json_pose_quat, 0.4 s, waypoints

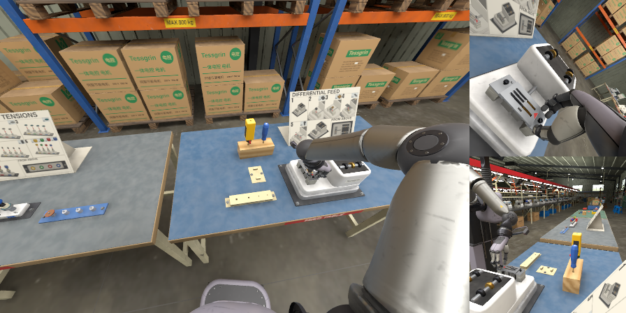R 525 -304 123, 1 0 -100, 20 -98 0, 24, tips 13 22 105, 20 60 105, 5 57 105, -9 33 54. Base. Camera 130 3 653, 67 3 -74, 5 -100 0
{"arm": {"position": [0.525, -0.304, 0.123], "rotation": [0.001, 0.995, 0.099, 0.005], "gripper": 0.024, "thumb": [0.013, 0.022, 0.105], "index": [0.020, 0.060, 0.105], "middle": [0.005, 0.057, 0.105], "ring": [-0.009, 0.033, 0.054]}, "base": [0.000, 0.000, 0.000]}

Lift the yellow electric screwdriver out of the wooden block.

{"arm": {"position": [0.525, -0.305, 0.129], "rotation": [0.000, 0.995, 0.099, 0.000], "gripper": 0.025, "index": [0.020, 0.058, 0.106], "middle": [0.006, 0.058, 0.105], "ring": [-0.009, 0.034, 0.055]}}
